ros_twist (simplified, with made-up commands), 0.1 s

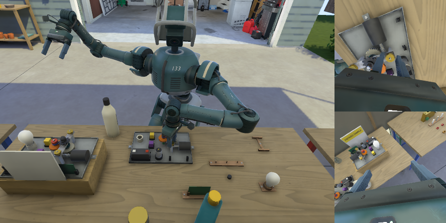R 426 -467 408, 72 7 -69, 10 -100 0, 110. L 367 177 79, 0 0 -100, 100 -4 0, 31. Base. Camera 917 448 743, -69 -38 -61, -49 87 2

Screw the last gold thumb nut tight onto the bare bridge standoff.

right_twist: {linear: {x: 0.000, y: 0.000, z: 0.000}, angular: {x: 0.00, y: 0.00, z: 0.00}}
right_gripper: {position: 0.110}
left_twist: {linear: {x: 0.000, y: 0.000, z: 0.000}, angular: {x: 0.01, y: 0.03, z: 0.05}}
left_gripper: {position: 0.031}
cmd_vel: {linear: {x: 0.000, y: 0.000}, angular: {z: 0.00}}
